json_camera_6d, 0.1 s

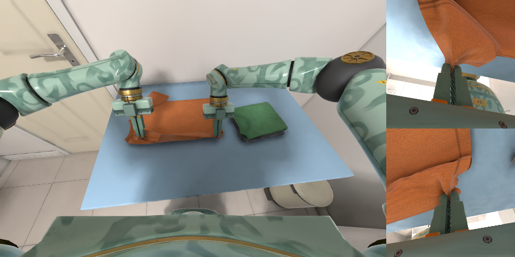R 99 18 531, 4 89 45, 100 -7 4, 3. L -185 17 453, 5 91 41, 100 -8 6, 4. Base. Head 0 56. Camera 506, 0 -56 -83
{"right": {"position": [0.099, 0.018, 0.531], "rotation": [-0.070, -0.447, 0.892, 0.997, -0.071, 0.043], "gripper": 0.003}, "left": {"position": [-0.185, 0.017, 0.453], "rotation": [-0.083, -0.403, 0.911, 0.995, -0.076, 0.057], "gripper": 0.004}, "base": [0.000, 0.000, 0.000], "head": [0.000, 0.977]}

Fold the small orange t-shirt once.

{"right": {"position": [0.099, 0.017, 0.531], "rotation": [-0.071, -0.447, 0.892, 0.996, -0.072, 0.043], "gripper": 0.000}, "left": {"position": [-0.185, 0.019, 0.452], "rotation": [-0.083, -0.395, 0.915, 0.995, -0.076, 0.058], "gripper": 0.003}, "base": [0.000, 0.000, 0.000], "head": [0.002, 0.978]}
